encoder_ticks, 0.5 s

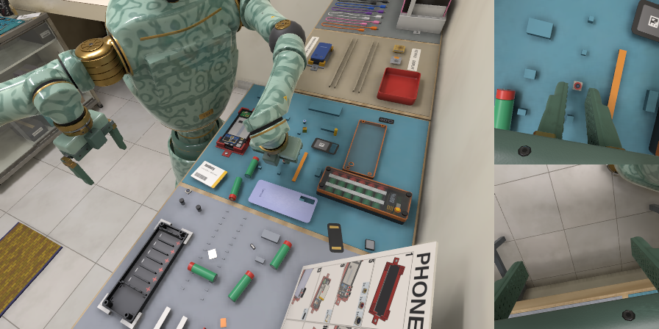R joints 102 90 -66 138 153 -130 67, 342 -359 99, 0 1 -100, -50 87 1, 110. L joints 111 -10 -102 46 153 -140 46, 569 22 37, -19 36 -91, 87 49 1, 20. Torso joints 197. Base. Camera 941 -293 610, -56 31 -77, 57 81 -9
3209,3071,1295,3615,3791,566,2811,110,3311,1939,883,2566,3794,460,2574,20,197,0,0,2048

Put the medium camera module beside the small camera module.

3209,3071,1295,3615,3791,566,2811,110,3298,1960,885,2600,3767,483,2574,20,197,0,0,2048
